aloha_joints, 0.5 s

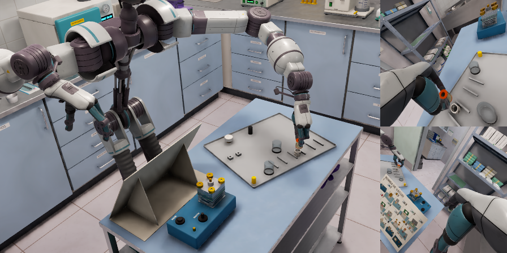R joints 106 106 -65 125 104 -71 1, 447 -499 465, -1 1 -100, 94 35 0, 119, tips 21 -14 152, 30 130 154, 6 130 155. L joints 96 59 -98 94 91 -36 -14, 742 293 100, 0 0 -100, -71 70 0, 10, tips 22 -37 153, 23 -81 154, 9 -55 79. Torso joints 513. Base. Camera 1390 -997 1075, -60 60 -53, 74 67 -8
[1.684, 1.036, -1.713, 1.633, 1.593, -0.622, -0.247, 0.09, 0.022, -0.037, 0.153, 0.023, -0.081, 0.154, 0.009, -0.055, 0.079, 1.851, 1.847, -1.137, 2.179, 1.813, -1.244, 0.019, 1.00, 0.021, -0.014, 0.152, 0.030, 0.130, 0.154, 0.006, 0.130, 0.155, 0.513, 0.000, 0.000, 0.000]

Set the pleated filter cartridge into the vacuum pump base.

[1.743, 0.921, -1.739, 1.764, 1.321, -0.656, 0.171, 0.00, 0.022, -0.044, 0.151, 0.024, -0.074, 0.152, 0.009, -0.055, 0.079, 1.850, 1.848, -1.138, 2.179, 1.812, -1.242, 0.018, 1.00, 0.021, -0.014, 0.152, 0.030, 0.130, 0.154, 0.006, 0.130, 0.155, 0.513, 0.000, 0.000, 0.000]
